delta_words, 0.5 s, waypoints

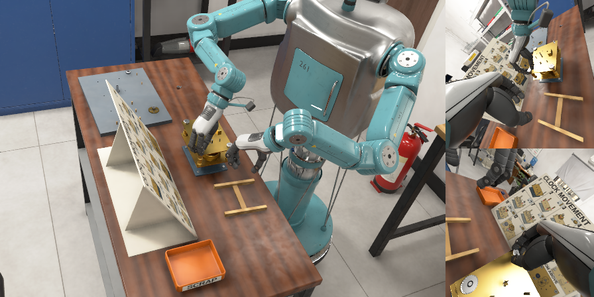R 52 922 982, -3 100 -4, -64 -5 -77, 8, tips 13 36 124, 24 59 126, 6 59 125. L 168 861 864, 0 100 0, 92 0 -39, 33, tips 16 -23 124, 21 -71 126, 4 -71 126. Base. Camera 1892, 8 68 73, 99 -12 0

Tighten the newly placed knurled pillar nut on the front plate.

R right 0 cw 26 close 1t500500500i500501500m500500500 L right 0 open 1t500501500i500500500m500500500
